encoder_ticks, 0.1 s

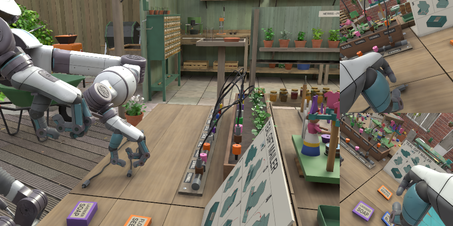R joints 138 83 -86 120 82 -69 29, 657 -401 236, 0 0 -100, 98 19 0, 9, tips 24 37 133, 26 79 135, 8 54 93. L joints 117 28 -93 118 41 -85 109, 683 -86 24, 4 -22 -98, -98 -19 1, 9, tips 24 -37 133, 26 -80 135, 8 -54 93. Torso joints 288. Base. Camera 1052 -1026 499, -23 93 -28, 97 23 -1
3613,2994,1066,3419,2977,1257,2375,9,24,37,133,26,79,135,8,54,93,3377,2362,987,3395,2514,1077,3289,9,24,-37,133,26,-80,135,8,-54,93,288,0,0,2048

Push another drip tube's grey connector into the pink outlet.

3614,2994,1067,3419,2978,1256,2375,10,24,37,133,26,80,135,9,54,92,3369,2349,970,3382,2497,1081,3308,10,24,-37,133,26,-80,135,8,-55,93,287,0,0,2048
